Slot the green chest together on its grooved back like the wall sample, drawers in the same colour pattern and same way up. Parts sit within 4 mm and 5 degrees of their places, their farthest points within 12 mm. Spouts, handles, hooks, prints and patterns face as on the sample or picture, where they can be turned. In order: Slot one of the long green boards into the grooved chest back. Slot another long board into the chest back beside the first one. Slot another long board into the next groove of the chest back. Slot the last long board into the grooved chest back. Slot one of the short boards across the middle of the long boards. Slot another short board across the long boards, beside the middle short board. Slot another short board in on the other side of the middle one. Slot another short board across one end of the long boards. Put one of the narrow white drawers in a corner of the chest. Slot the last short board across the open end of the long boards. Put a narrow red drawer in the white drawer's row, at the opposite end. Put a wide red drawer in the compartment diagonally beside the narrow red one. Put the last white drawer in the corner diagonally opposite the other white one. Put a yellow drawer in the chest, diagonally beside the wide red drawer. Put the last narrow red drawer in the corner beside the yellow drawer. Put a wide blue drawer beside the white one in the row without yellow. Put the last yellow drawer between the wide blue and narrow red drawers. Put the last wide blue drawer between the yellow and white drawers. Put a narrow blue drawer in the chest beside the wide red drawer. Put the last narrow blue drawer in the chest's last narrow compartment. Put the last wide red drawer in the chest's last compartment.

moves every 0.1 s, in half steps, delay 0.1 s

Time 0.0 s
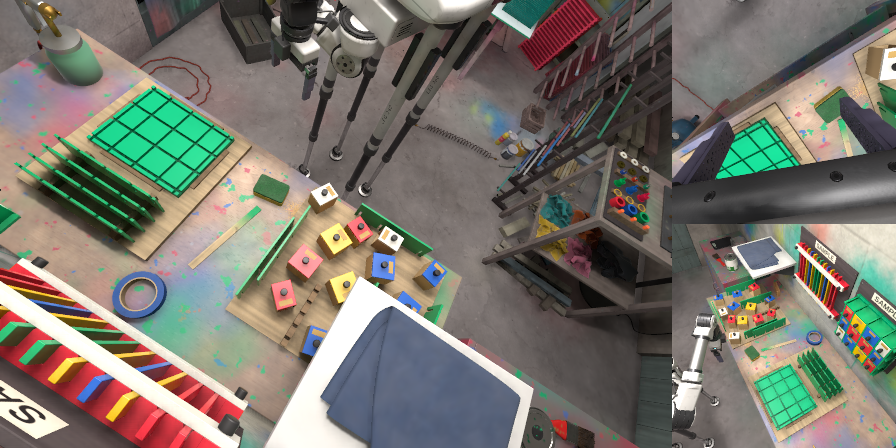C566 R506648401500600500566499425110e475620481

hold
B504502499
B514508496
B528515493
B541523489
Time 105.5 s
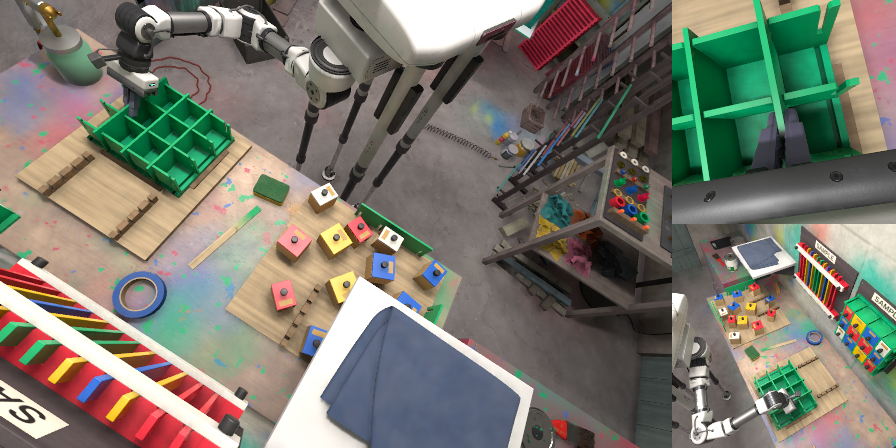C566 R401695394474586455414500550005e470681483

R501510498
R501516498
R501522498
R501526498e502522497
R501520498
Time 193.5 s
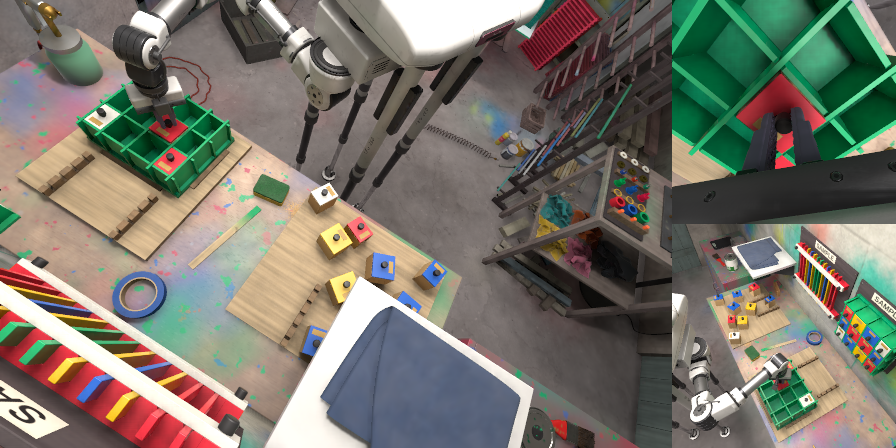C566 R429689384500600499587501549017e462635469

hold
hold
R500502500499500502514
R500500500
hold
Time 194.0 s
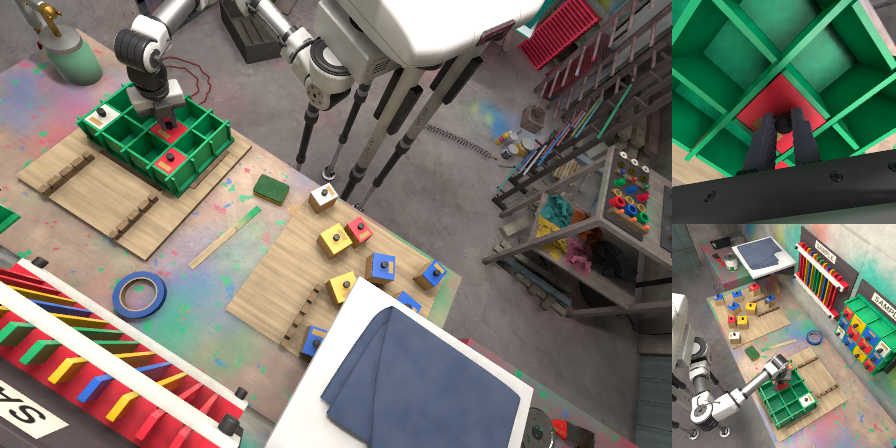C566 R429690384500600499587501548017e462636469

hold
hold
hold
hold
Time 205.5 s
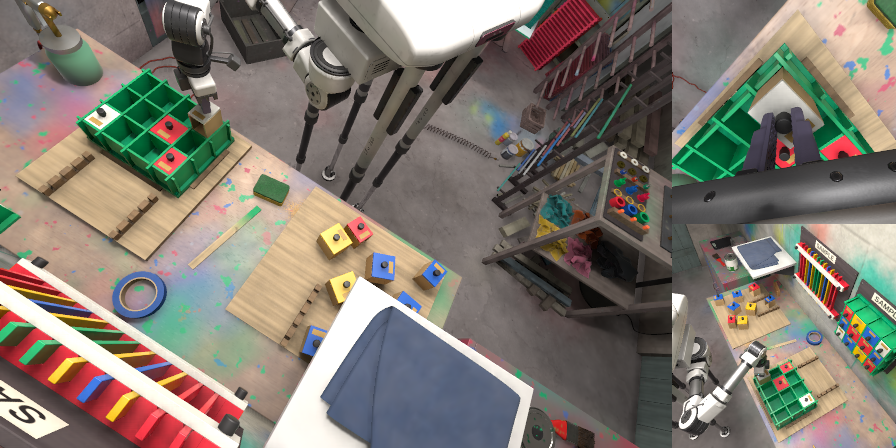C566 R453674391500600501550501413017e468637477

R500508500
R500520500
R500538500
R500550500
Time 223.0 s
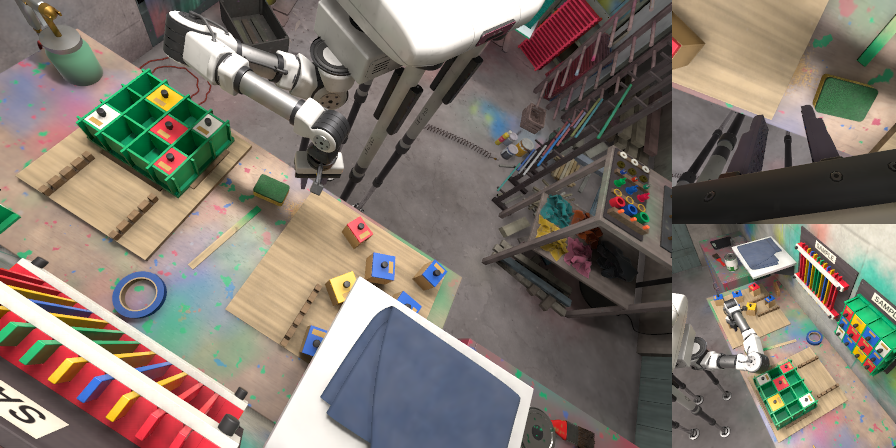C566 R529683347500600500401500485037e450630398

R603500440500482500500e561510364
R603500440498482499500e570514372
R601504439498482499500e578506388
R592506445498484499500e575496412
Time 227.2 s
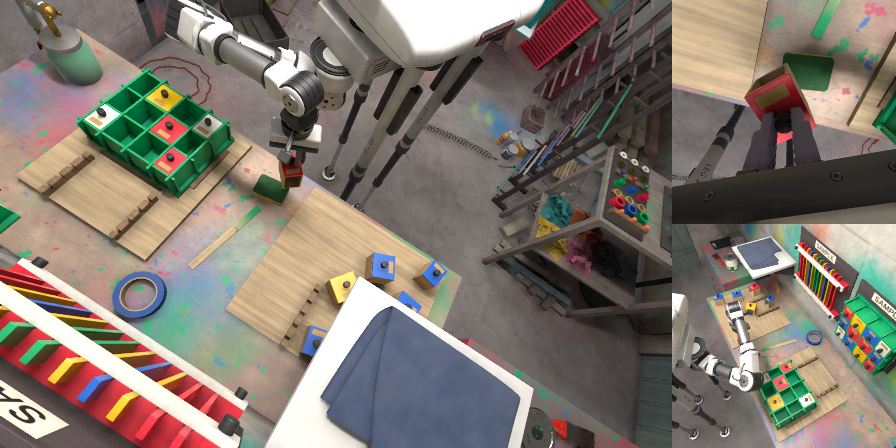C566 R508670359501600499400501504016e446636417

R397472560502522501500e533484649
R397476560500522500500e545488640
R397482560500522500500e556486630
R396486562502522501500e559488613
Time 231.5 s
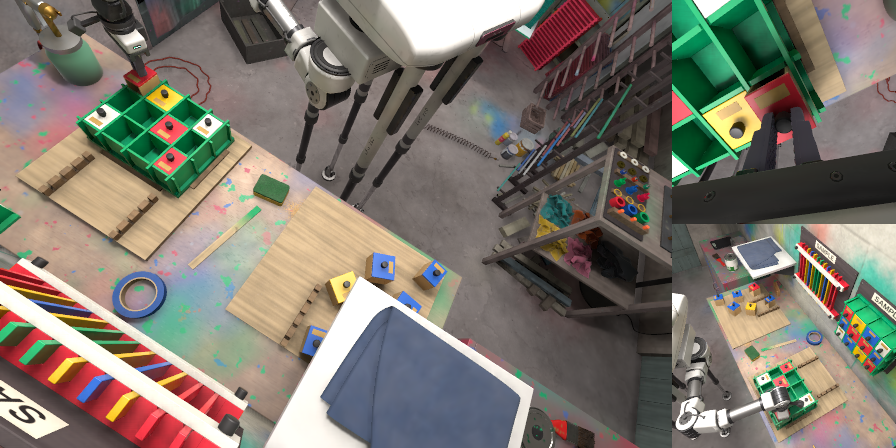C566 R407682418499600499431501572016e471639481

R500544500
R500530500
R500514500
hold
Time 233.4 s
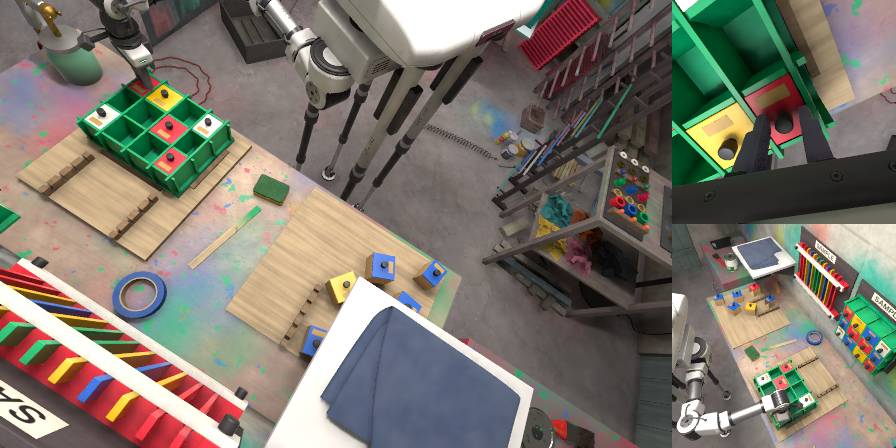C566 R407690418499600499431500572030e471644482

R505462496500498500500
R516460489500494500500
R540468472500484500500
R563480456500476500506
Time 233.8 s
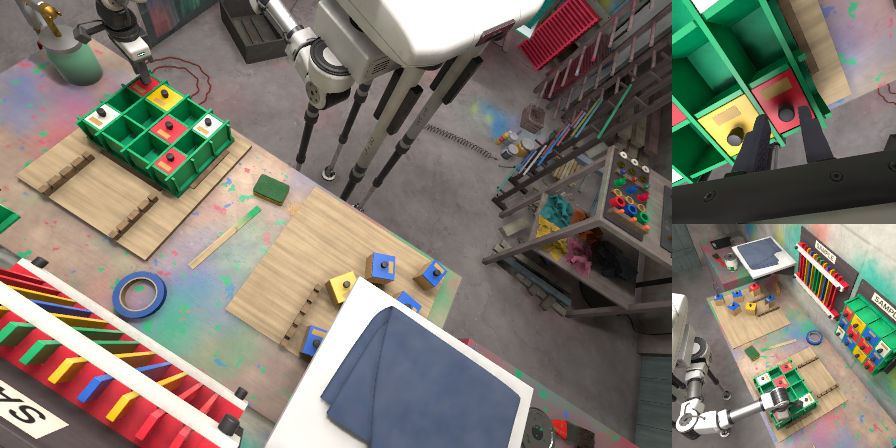C566 R408684417499600499429500571030e471641482

R583492442499470497500
R591498435499466497500
R595502433500464500500
R596504431500464500500
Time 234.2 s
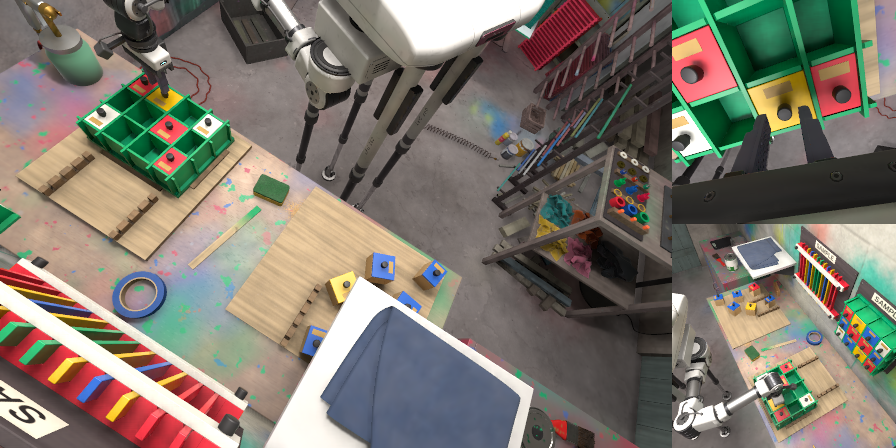C566 R423681407500600498417501556036e472639482

R596504431498464499500
R596504431499464497500
R596504431499462497500
R596504431500464500500
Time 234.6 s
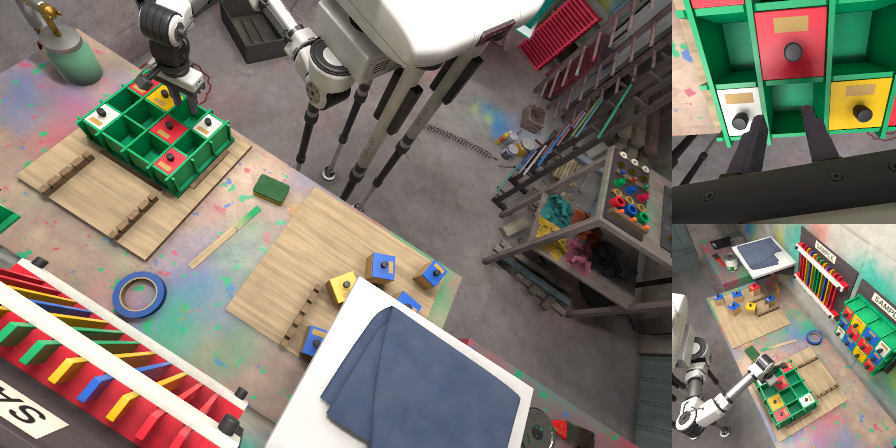C566 R442682394500600498406500534036e470638480

R596502431500464500500
R596502431500464500500
R596504431499464497500
R596504431499464497500
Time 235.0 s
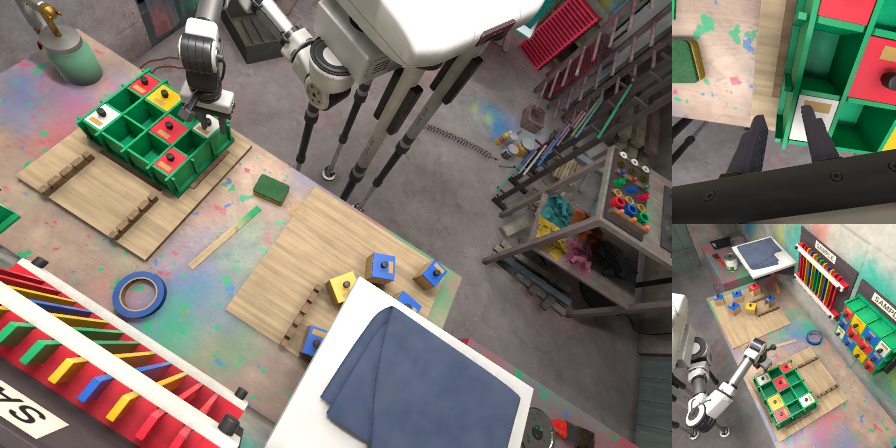C566 R462683380500600499400500509036e463636471

R596504431498464499500
R596502431500464500500
R598502432500464500500
R598502432500464500500e457498380
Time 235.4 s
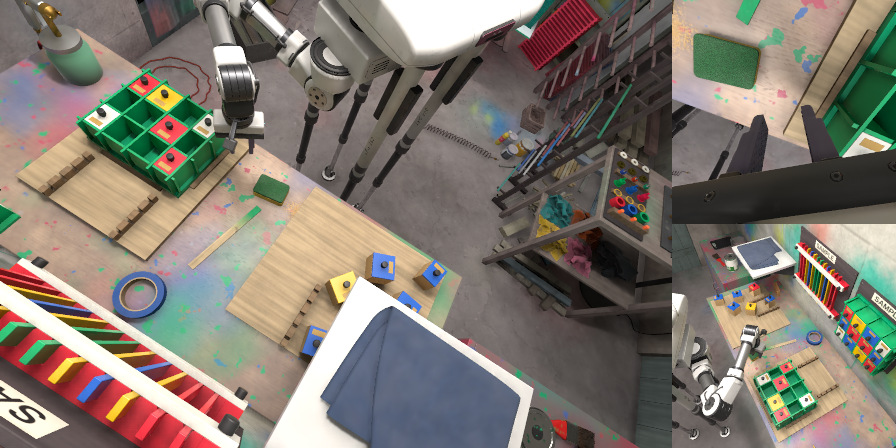C566 R481684367500600499401500484036e455631454

R598504432498464499500e458514366
R596504431499464497500e472506363
R596504431499464497500e483508355
R598504432500464500500e492516347
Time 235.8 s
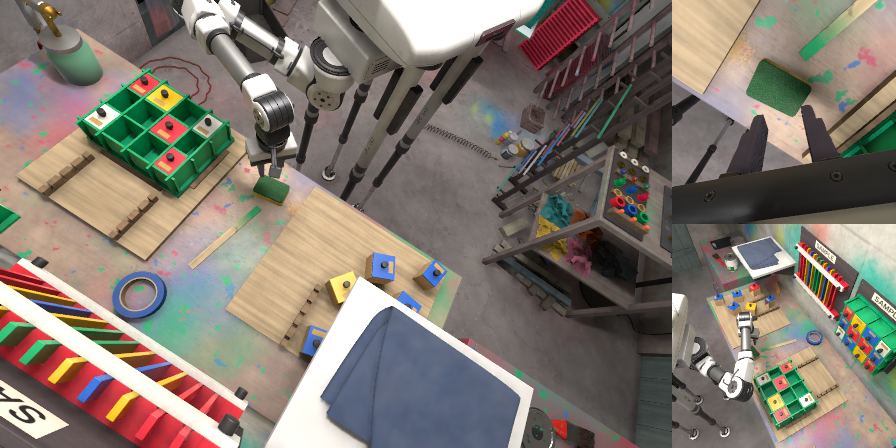C566 R500684354501600499408500460036e448631428

R596504431500464500500
R595504433500464500500
R597502434498464499500
R598502432498464499500e547496372
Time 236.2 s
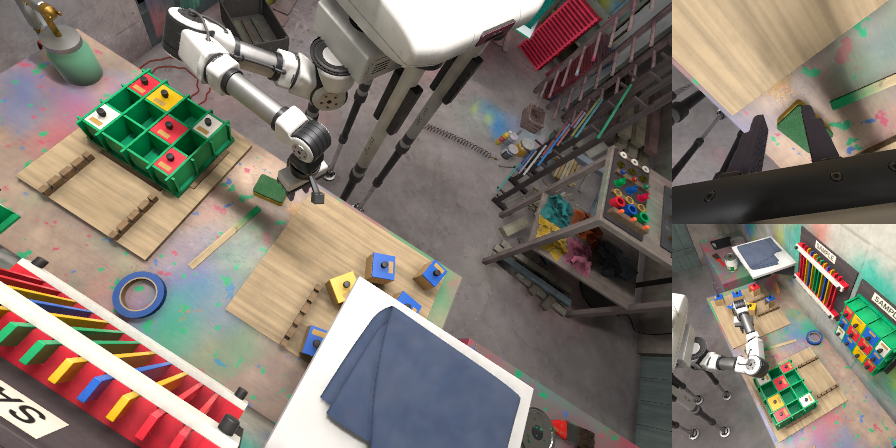C566 R519685341501600500421501438036e450631399

R596504431498464499500e552528364
R595504433500464500500e558534369
R597504434500464500500
R597502434498464499500
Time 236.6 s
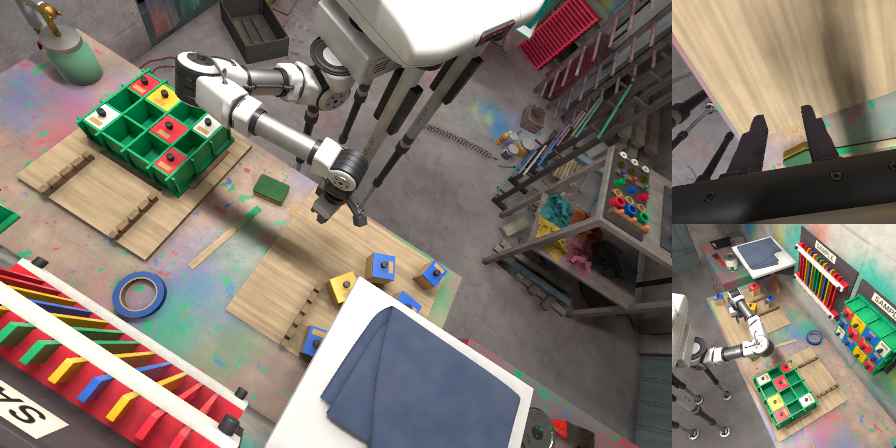C566 R539686328501600500439501421036e460634372

R597504434498462499500
R595504433498464499500
R595504433500464500500
R594502435497464501500
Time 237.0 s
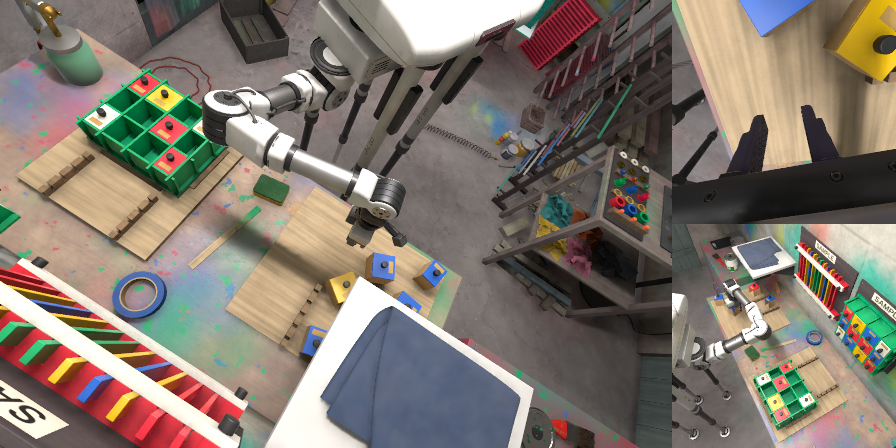C566 R558686315501600500461501408036e476635353

R587502440497468501500
R573502448498472499500
R550502462500480500500
R530502476500488500500
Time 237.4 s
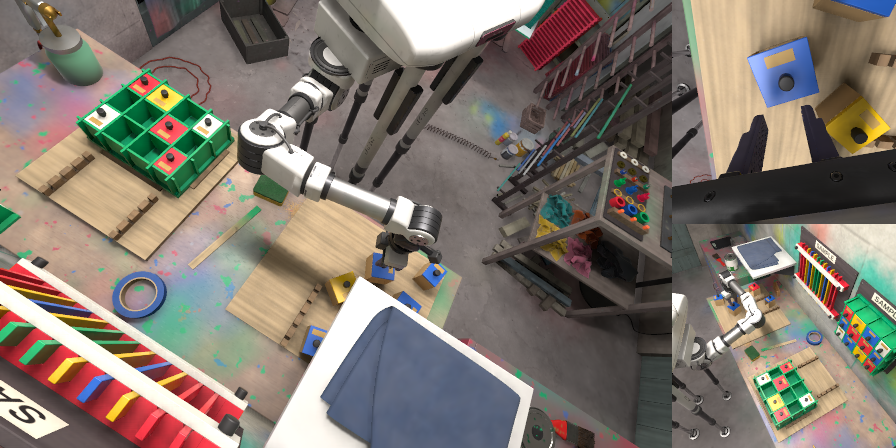C566 R576687303500600500483500402036e494637341

R513502489498494499500
R505500496
hold
hold
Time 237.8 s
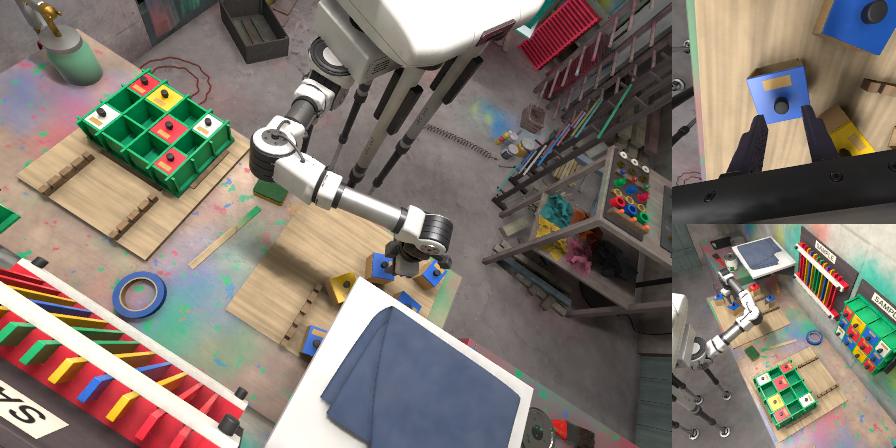C566 R580687300501600500489500401036e498637339

hold
R500508500
R499518502
R501534503
R501544503
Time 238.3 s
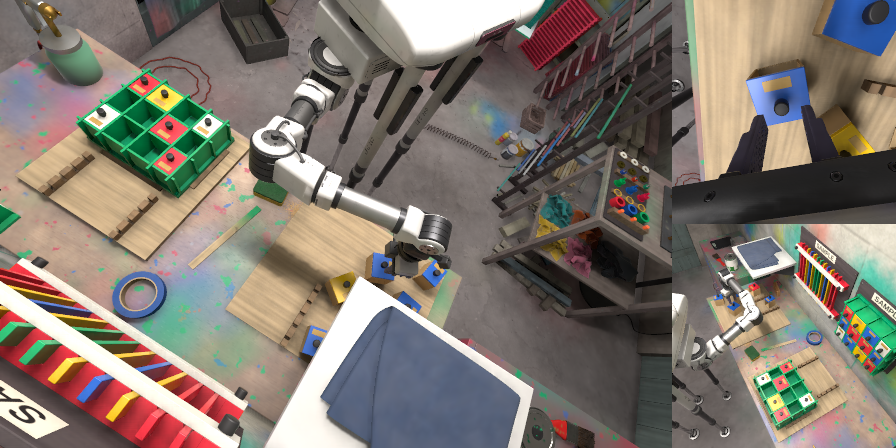C566 R580689300501600500489500401036e498638339

R502540501
R500526500500500500464
R500512500
R500506500
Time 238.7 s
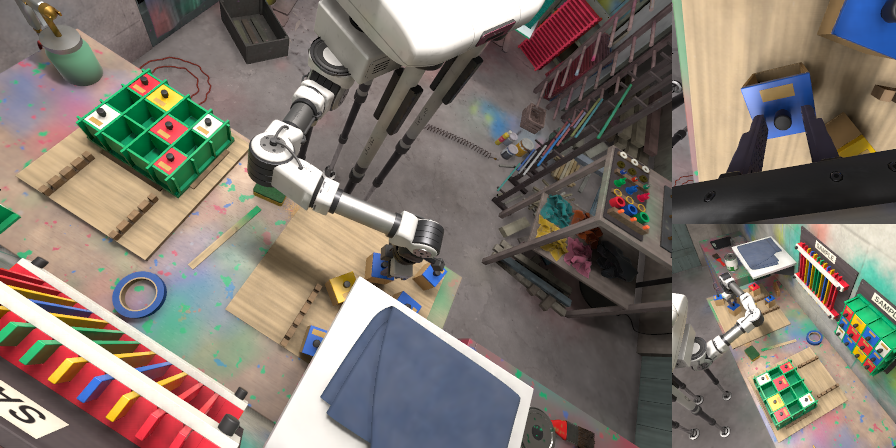C566 R580696300501600500489500401036e497641338

hold
R500502500
hold
hold
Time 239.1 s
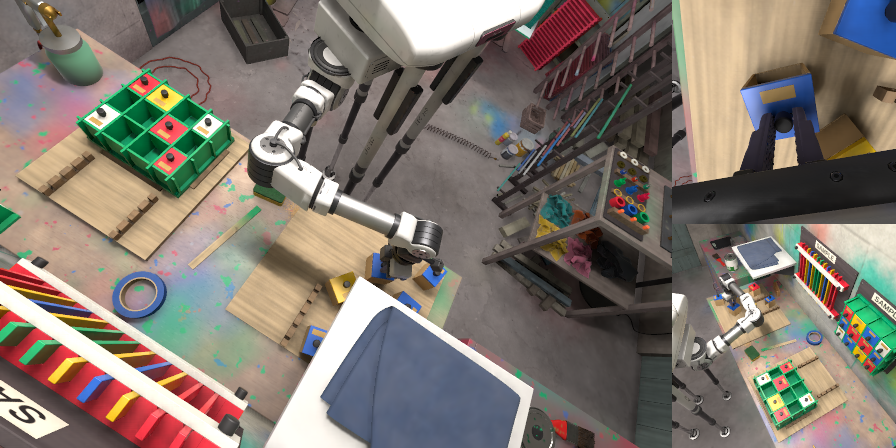C566 R580697300501600500489500401018e497642338

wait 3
R500488500
R500476500
R497462501
R492458505500502500500
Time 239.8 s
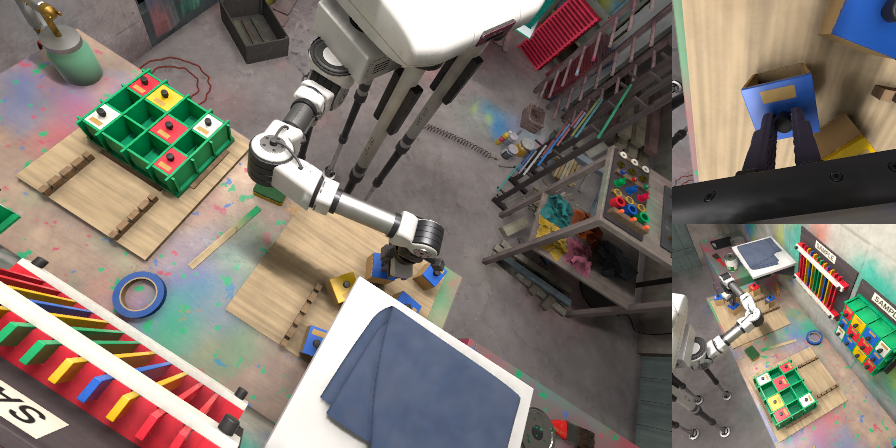C566 R580695300501600500488500401017e497641338

R472460512500510500500
R450468522500516500500
R423472532500524500500
R407470540502530501500e417488554
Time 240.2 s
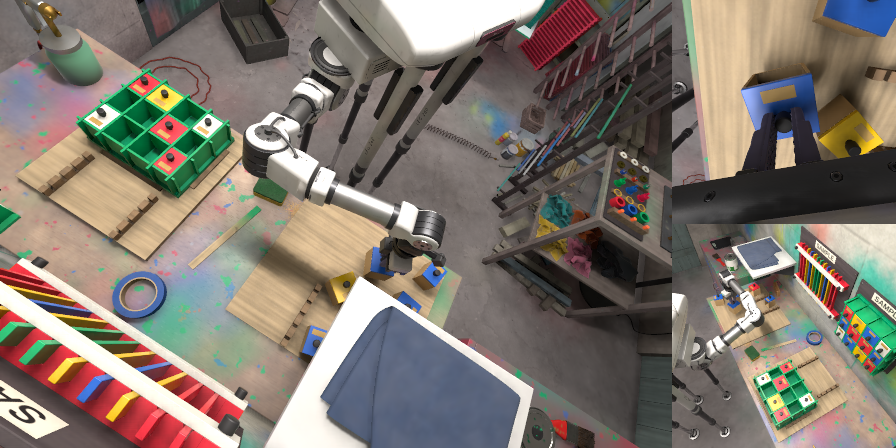C566 R575687302501600500483500401017e493637342

R396468546502534501500e413484565
R394468547501534503500e415482573
R393468548501534503500
R393470548503534502500
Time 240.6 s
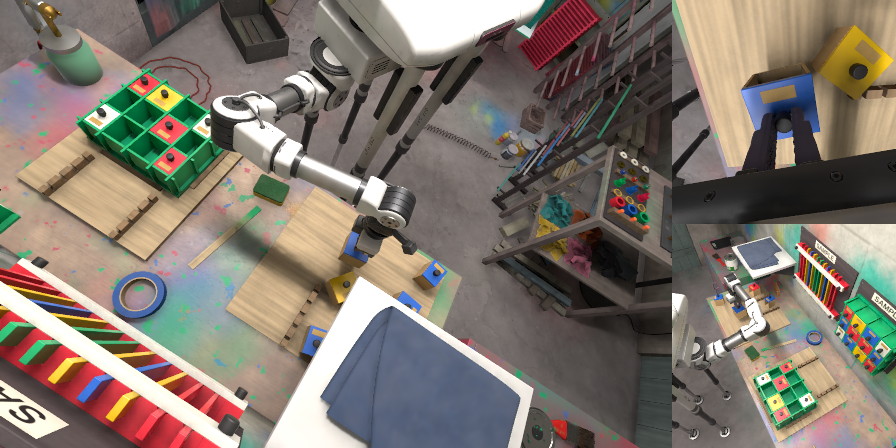C566 R556681311500600499462500408017e476633354

R391470547503534502500
R392470546503534502500
R393468548501534503500
R393468548502534501500
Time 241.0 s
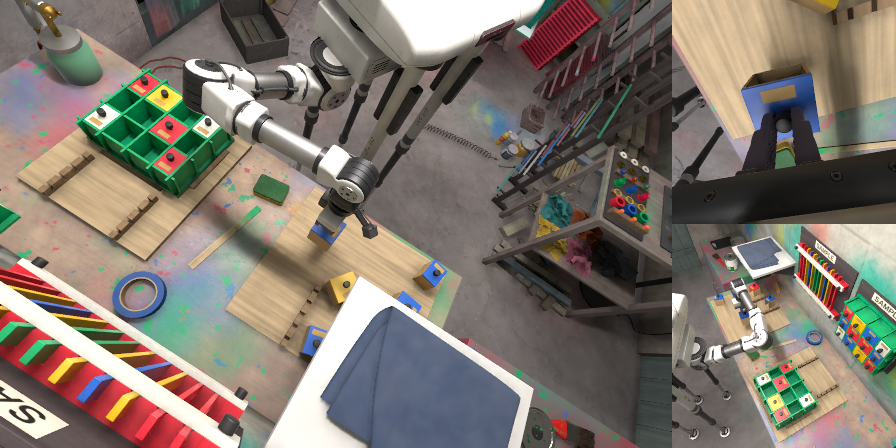C566 R534675320499600501441500419017e462630372

R393470548503534502500
R392470546503534502500
R394472547503534502500
R391474547502534501500
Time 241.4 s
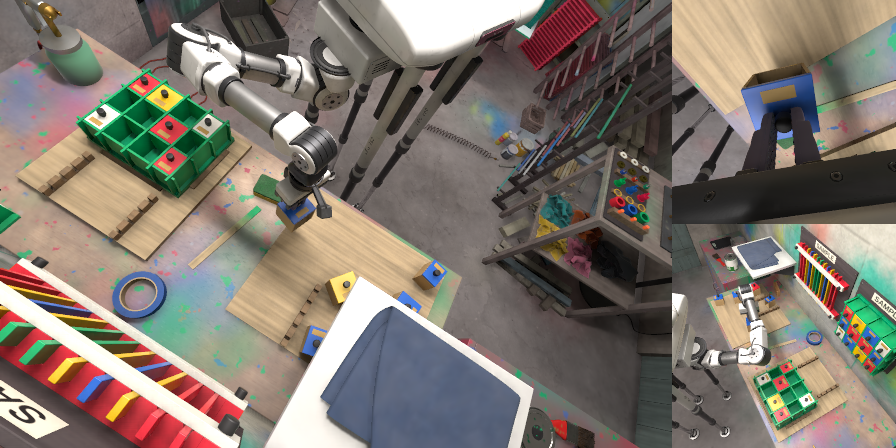C566 R513669329499600502424500435017e452629392

R390478549502534501500
R390480549503534502500e482512589
R392486550503536502500e491508587
R393490548503536502500e504484595
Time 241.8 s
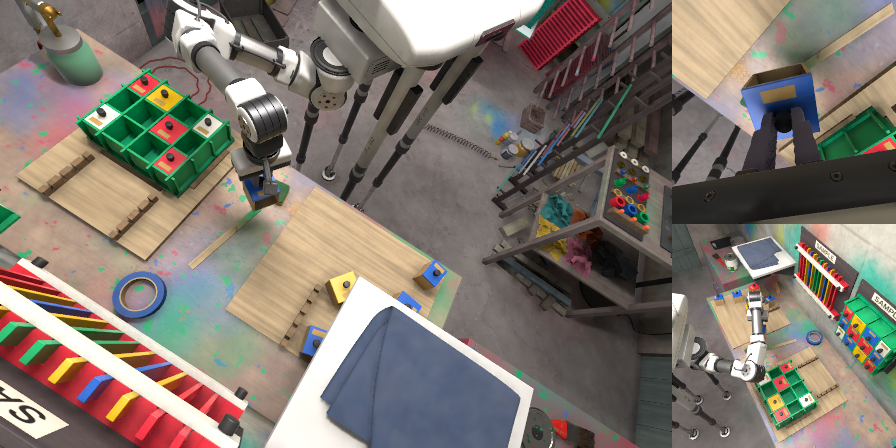C566 R491664338499600504411501455017e448631411

R390494549502536501500e512480595
R390494549502534501500
R390498549502534501500
R390500549502534501500
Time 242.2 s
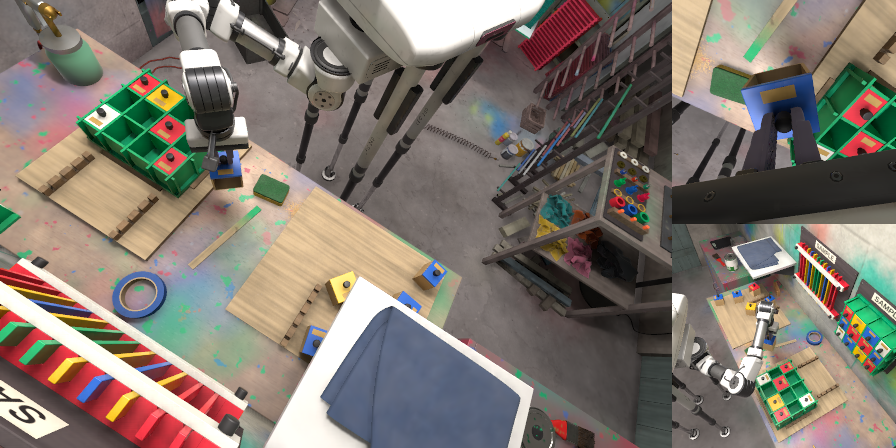C566 R469663348500600505402501478017e449629429

R392502550503536502500
R392500550502536501500
R390500549502536501500e521478543
R390500549502534501500e522474534
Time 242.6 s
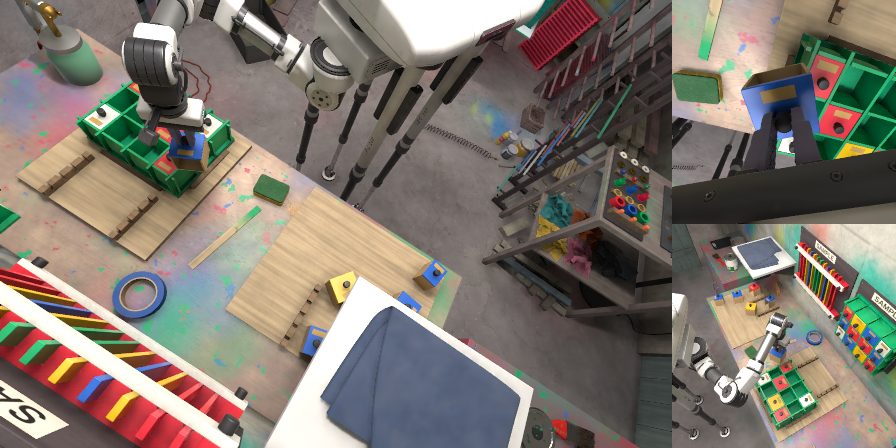C566 R447663357501600507400501502017e450631440

R392498550503534502500
R393500548502534501500
R390502549502536501500
R394506547502534501500
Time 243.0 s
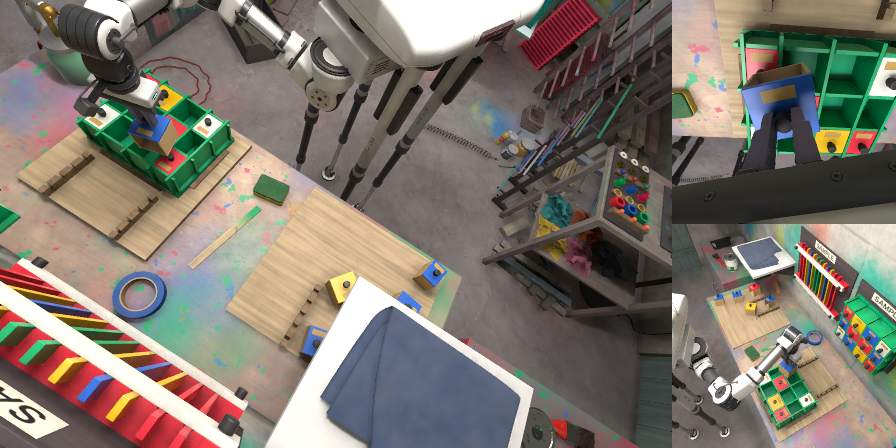C566 R425663367503600508404501526017e453628445

R406516542502530501500
R420526534502526501500
R447530522502518501500
R473526510
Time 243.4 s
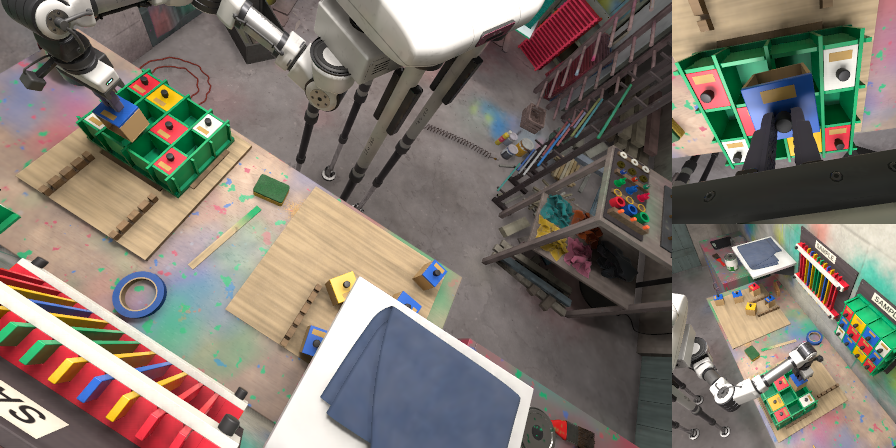C566 R406666376505600508412501547017e452630444

R492516502
hold
hold
R501500498500502500500
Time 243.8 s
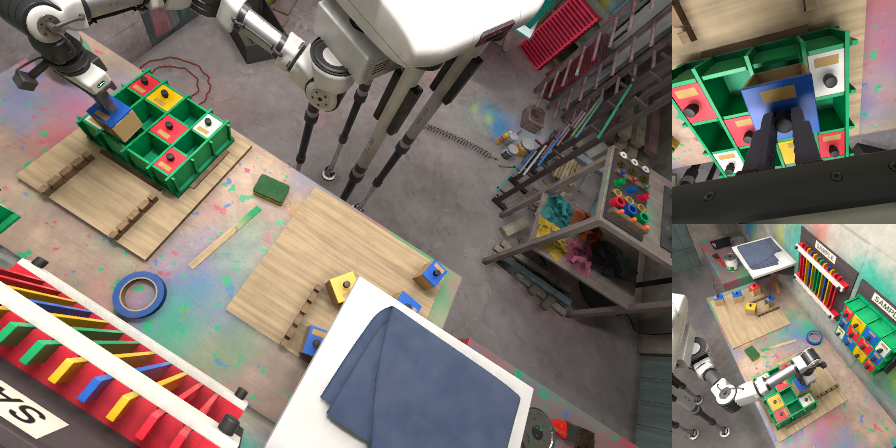C566 R402669377505600508413500550017e451632444

hold
hold
hold
R500506500
R498514499497500501500
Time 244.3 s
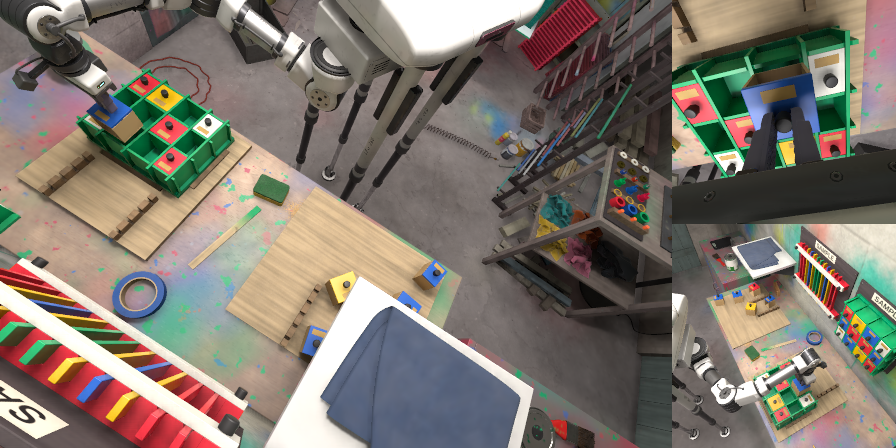C566 R402669377505600508414500550017e451632444

R498518499
R498516499
hold
hold
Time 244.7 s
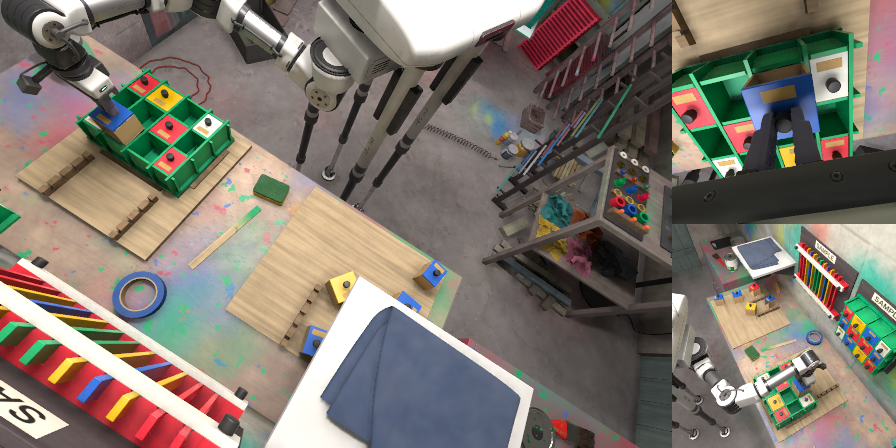C566 R402673377505600507414501550017e450634445

R499500497
R499500497502500501500
R499504497
R498508499
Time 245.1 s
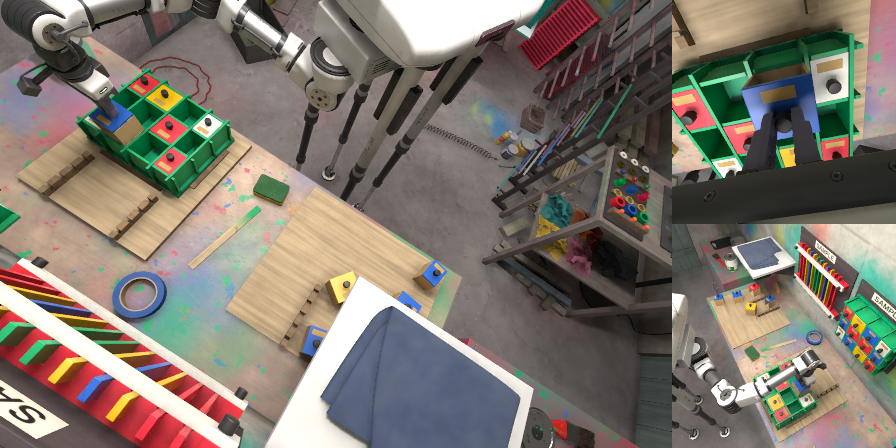C566 R402673376504600508414500550017e450634444

R498512499
R498512499
hold
hold
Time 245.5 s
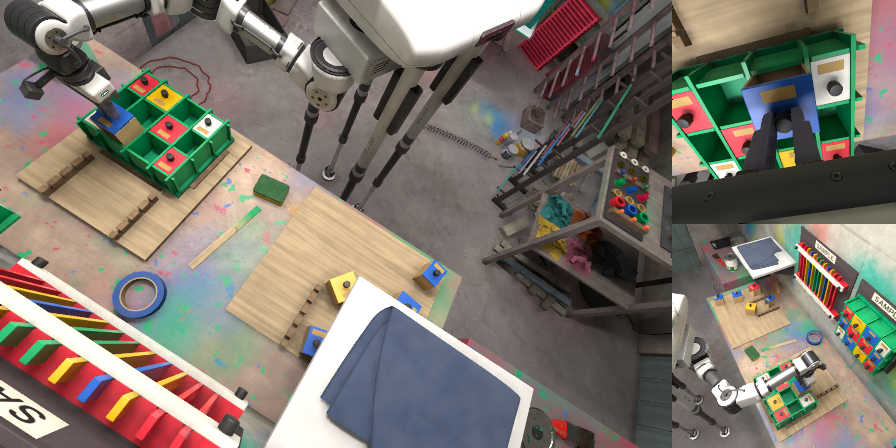C566 R402675376505600508414500550017e450635444

hold
R500510500496502502500
R502520501
R501528503494502503500
R501532503494500503500
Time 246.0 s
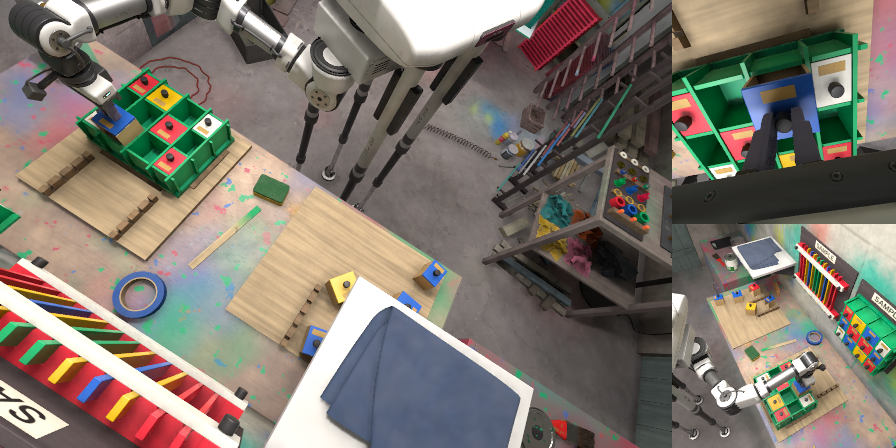C566 R402676376504600507414500551017e450636446

R501534503494502503500
R501536503494502503500
R501536503494502503500
R501534503
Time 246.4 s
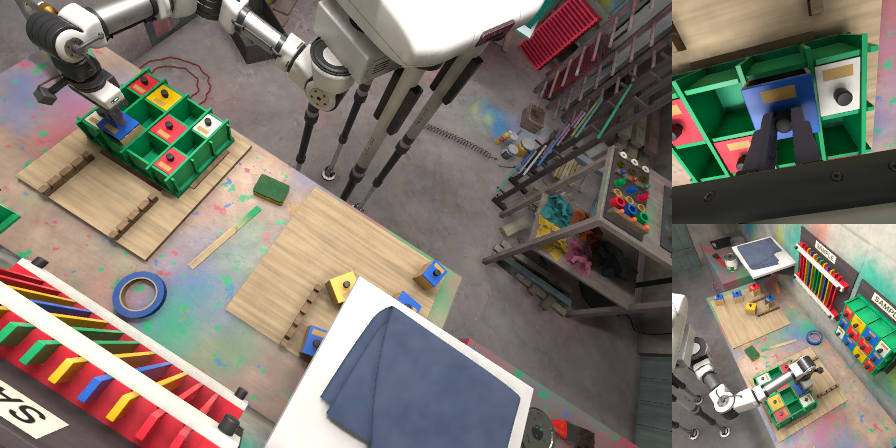C566 R403683377502600502414500550017e451639451

R502530501496500502500
R500526500
R500520500
R498512499
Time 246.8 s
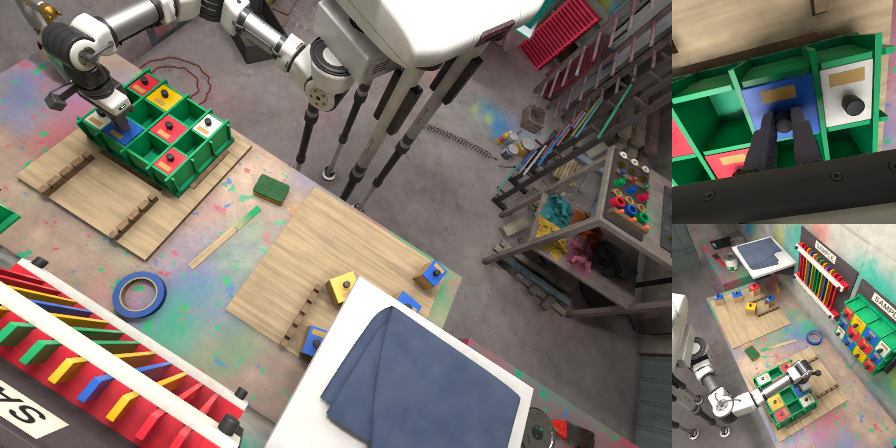C566 R403689378500600499414500551017e451643454

R500506500
hold
hold
R498502499501500498514
R498500499
